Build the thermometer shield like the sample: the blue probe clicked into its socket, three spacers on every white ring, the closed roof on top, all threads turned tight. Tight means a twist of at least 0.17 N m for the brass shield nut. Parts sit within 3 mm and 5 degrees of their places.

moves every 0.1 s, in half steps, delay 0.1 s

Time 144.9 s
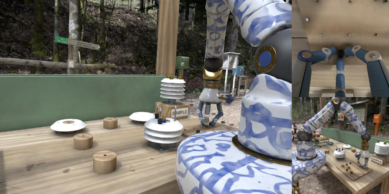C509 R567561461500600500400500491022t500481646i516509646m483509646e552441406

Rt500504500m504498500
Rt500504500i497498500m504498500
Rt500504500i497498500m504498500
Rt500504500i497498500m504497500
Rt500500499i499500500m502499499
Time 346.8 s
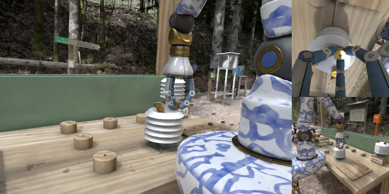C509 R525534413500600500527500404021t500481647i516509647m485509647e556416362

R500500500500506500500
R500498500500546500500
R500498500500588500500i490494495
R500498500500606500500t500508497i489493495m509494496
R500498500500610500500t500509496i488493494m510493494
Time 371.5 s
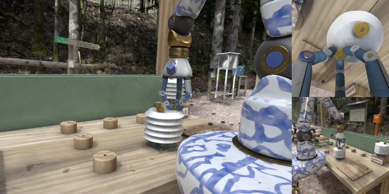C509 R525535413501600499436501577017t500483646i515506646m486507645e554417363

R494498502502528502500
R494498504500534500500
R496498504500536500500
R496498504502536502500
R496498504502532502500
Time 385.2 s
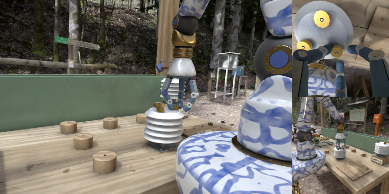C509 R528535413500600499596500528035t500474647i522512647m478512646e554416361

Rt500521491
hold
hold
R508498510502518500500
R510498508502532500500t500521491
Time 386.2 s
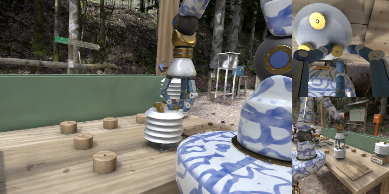C509 R527535412500600499599500515035t500474647i522512647m478512646e554416360

hold
hold
hold
hold
Rt500523490
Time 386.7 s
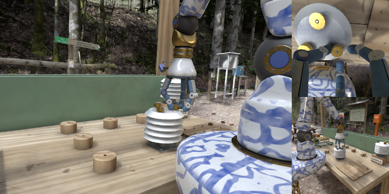C509 R528535412500600500599500514035t500474647i522512647m478512646e554416360

hold
hold
R510498512
hold
R508498512t500521490i502501500m498501500
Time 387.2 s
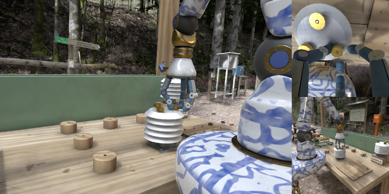C509 R527535412500600500599500514035t500474647i522512647m478512646e554416360

R500498508
R492498506t500520490
R490498506
R492496506t500515492
Rt500511494
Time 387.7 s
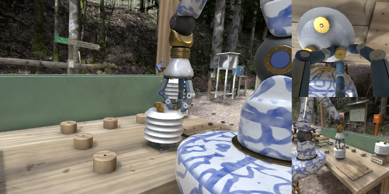C509 R525535412500600500599500514032t500482644i524513647m477513646e553416361

R502498502t500508496
Rt500505497
Rt500503498
Rt500501499
Rt500499500
Rt500498501
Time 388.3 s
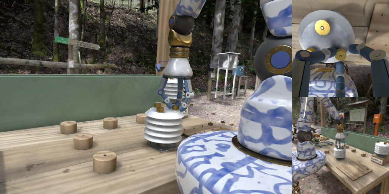C509 R525535413500600500599500513032t500482643i524513647m476513646e553416361

Rt500497502
Rt500497502
Rt500495502
Rt500495502
R498490500500492500500t500498501i499500500
R496472502500474500500t500506498i491495497m508496497
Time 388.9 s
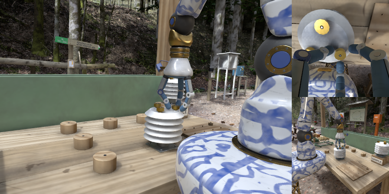C509 R525535413500600500599500513036t500476646i524513647m476513646e553416361

R490464504500454500500t500501500i498499500m501500500
R480478510500436500500t500504499i494496498m506497498
R472494514500426498500t500497501i502501501m498501501
R468500514500424498500
R468500514500424500500t500497501
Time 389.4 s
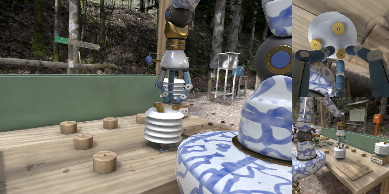C509 R521529415500600500582499557027t500479645i518510645m481511645e553416360

R468500514500422502500m499500501
R468500514500426502500m500500501
R470504512500430500500
R476514510500444500500
R488530506500470500500
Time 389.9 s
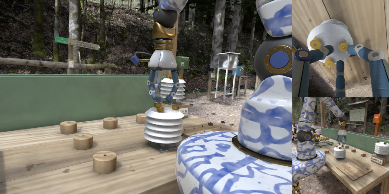C509 R512529418500600500525500597033t500476646i521512646m479512647e549418365

R498532502500490500500
R500516500
hold
hold
hold
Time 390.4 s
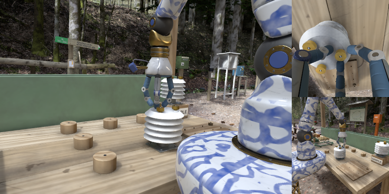C509 R511535419500600500512500599032t500476646i521512646m479512647e546419369

hold
Rt500505500i496498500m505497500
R502500500
Rt500505500m505497500
Rt500505500i496498500m505497500
Rt500505500i496498500m505497500
Rt500505500i501500500m501500499
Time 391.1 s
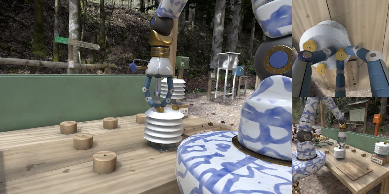C509 R511535419500600500512500599022t500482646i517510647m484509647e546419368

Rt500503499i495497498m506497497
Rt500510494i485491492m516491491
Rt500517490i476486485m524486484
Rt500519489i475486483m526485482
Rm525485483
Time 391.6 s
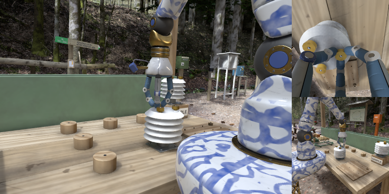C509 R511535419500600500512500599017t500485646i516508646m486509646e546419369

R502500502t500518490i476488484
R502498506
R502498506
R502500506500506500500
R500498506500520500500
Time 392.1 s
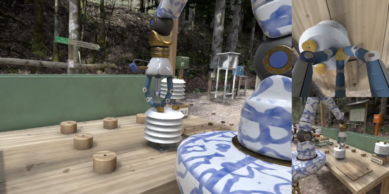C509 R511535420500600500512500599017t500484646i515507646m486508646e546419369

R500498506500530500500
R500498506502534502500i476490485m523486484
R500498506502534502500
R500498506502534500500t500520489i476490486m520484485
R500498506500528500500
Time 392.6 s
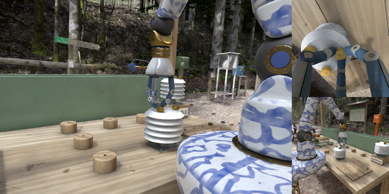C509 R511535420500600500539500592016t500483646i515507645m489509646e545420369

R500498506500516500500
hold
Rm519483485
hold
R500498504502508500500
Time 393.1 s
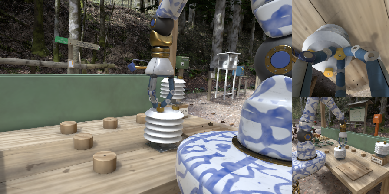C509 R511535420500600499547501588016t500482646i514507645m488508646e545420369

R500498504502522500500
R500498504502532500500t500521488i478490486m519483485
R502498504502534500500
R502498504500534500500
R502498504500536500500i479489487
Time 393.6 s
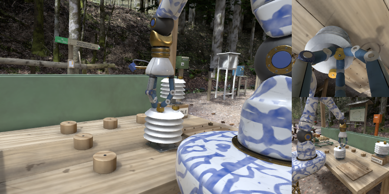C509 R511535420500600500566500575016t500482646i514508645m487507646e544420368

R502498504502530500500
hold
Rt500522488m518482485
hold
hold
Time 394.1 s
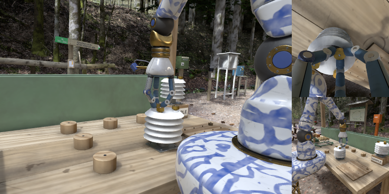C509 R511535420500600500577500564016t500482646i514507645m487507646e544420368

R502498504500516500500
R502498504500530500500
R502498504500536500500
R504498504502536500500i480489488
R504498504502534500500
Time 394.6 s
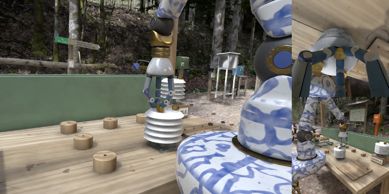C509 R511535420500600499588500547016t500482646i514507645m487507646e544420368

R504498504500532500500
R504498504500522500500i481489488m517482486
hold
hold
R504498504502516500500
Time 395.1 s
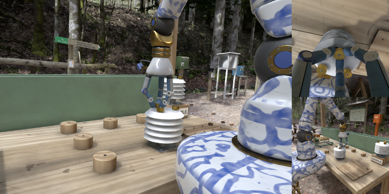C509 R512535419500600500595500530017t500481646i514507645m487506646e543420367

R504498502502530500500
R504498502500534500500
R504498502500536500500
R504498502500536500500
R504498502500532500500
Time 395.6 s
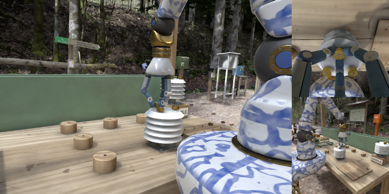C509 R512535419500600500600500504017t500481646i514506645m487506646e543419366

R504498504500522498500
hold
Rt500524487m517482486
hold
hold
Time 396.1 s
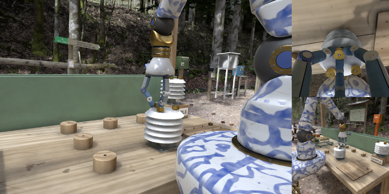C509 R511535419500600500600500493017t500481646i515505645m486504646e542420366

R506500504502518500500i480489488m518490489
R506500502502534500500
R506498502500538500500m519493490
R508498504500536500500
R508500504500524500500i477491487
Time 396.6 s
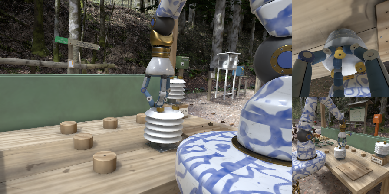C509 R511535419500600500596500472017t500481646i517503646m487501645e542419365

hold
Ri475493486m516490489
hold
hold
hold
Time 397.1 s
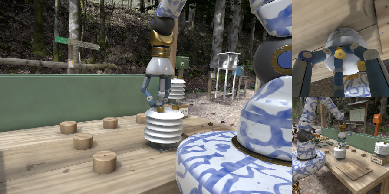C509 R511535418500600500594500466017t500482646i518503646m487502645e542419365

Rt501524486i474494486m516491490
hold
R508500506t500519490i480495490m512493493
R504500506500500500500t500506498i493498498m504497498
R500500506500496500500t500499500i500499500m499500500
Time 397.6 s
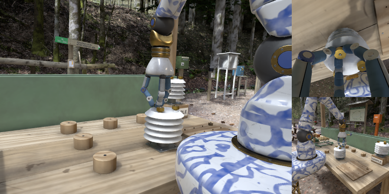C509 R511535418500600500594500466017t500482646i518503646m487503645e542419365

R500500506500488500500t500498500i501500500
R500500504500474500500t500498500i502500500m499500500
R500500502502444500500t500498500i502501500m500500499
R498500502502416500500t500497500i503501500m499501499
R500500502500402500500t500499500
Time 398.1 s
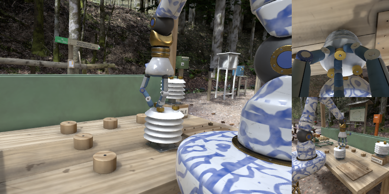C509 R511535419500600500600500499024t500478647i521504646m483503646e542419366

R500500500500400498500t500501500m500502499
R500498500500398500500t500501500
R500500500500400500500
R500500500500400500500m501500500
R500500500500406500500
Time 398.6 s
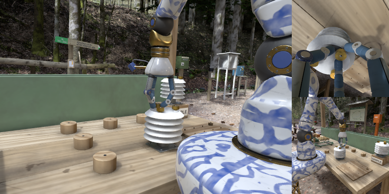C509 R511535419500600500559500581026t500478647i522505646m482505645e544419367

R500500502500442500500m502500500
hold
Rm502499500
R500500498500500500500m503499500
Rt500499500i501502500m501501500
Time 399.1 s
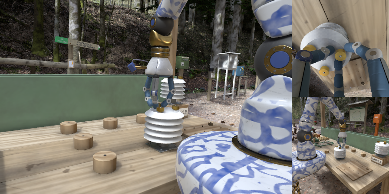C509 R511535419500600500527500596026t500478647i522505646m482505646e545419368

Rt500497500i501505500m497505500
Ri500506500m496507500
Ri499505500m496507500
Ri499503500m497504501
Rm499501501
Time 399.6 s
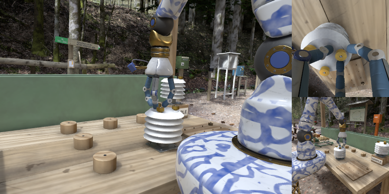C509 R511535419500600500527500596033t500476647i522511646m479512646e545419368

Ri500501500
Ri500501500
hold
R500500502
R504500512
R506500520
R506500518m499500500
R504500516500502500500
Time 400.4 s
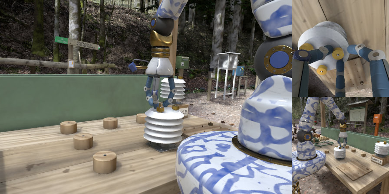C509 R511535421500600500527500596034t500474647i522512647m479512647e545420369

R504500512500516500500
R504500506500530500500t500506498
R504502504502536500500t500508498
R506500502502538500500t500510497
R506500502502538500500t500510497
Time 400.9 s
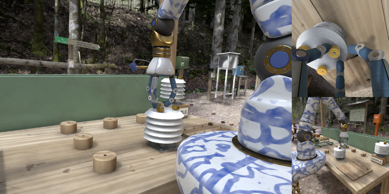C509 R512535423500600500544500590038t500469648i522512647m478512647e545420370

R504500504500536500500t500511497
R504500504500536500500t500512497
R506500504502538500500t500513496
R506500504502538500500t500513496
R506500504502538500500t500514496
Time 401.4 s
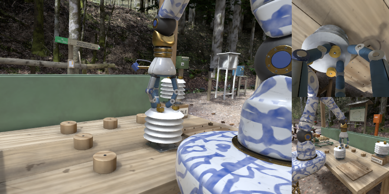C509 R513535421500600499571500570037t500471648i522512647m478512647e544420369

R506500504502540500500
R504500504502538500500t500515495
R504500508502524500500t500515495
Rt500515495
Rt500516494
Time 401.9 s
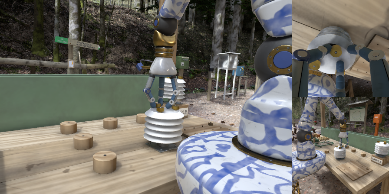C509 R514535420500600500589500546036t500472648i522512647m478512647e544419367

hold
R504500512502504500500t500517494
R506500510502518500500t500517493
R506500508502530500500t500518493
R506500510502524500500
Rt500518493
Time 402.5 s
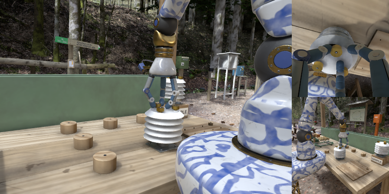C509 R514535419500600500594500534036t500473647i522512647m478512647e544419367

hold
Rt500519492
R506500512500506500500
R508500510500518500500
R508498510502530500500t500519492
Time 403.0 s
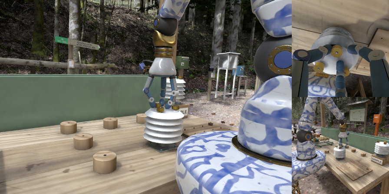C509 R514535419500600499595501531035t500473647i522512647m478512647e544419367

R508498510502524500500
Rt500520492
hold
hold
hold
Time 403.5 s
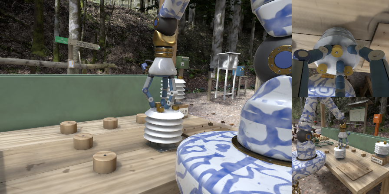C509 R513535419500600499598501519035t500474647i522512647m478512647e544419366

Rt500520491
hold
R506500510t500518492i502501500m499501500
R496500506
R490498504m498501500
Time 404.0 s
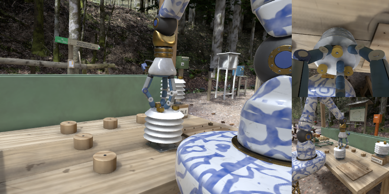C509 R513535419500600499598500519035t500475646i522513647m478513646e544419366

R488498504t500515493
R492498506502502500500t500512494
Rt500508496
Rt500504497
Rt500502498
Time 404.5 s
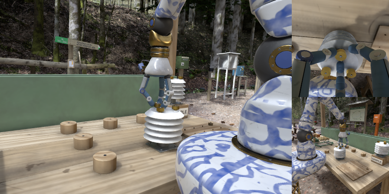C509 R511535419500600500598500518031t500483643i524513647m476514646e543420367

Rt500500499
Rt500499500
Rt500498501
Rt500497502
Rt500496502
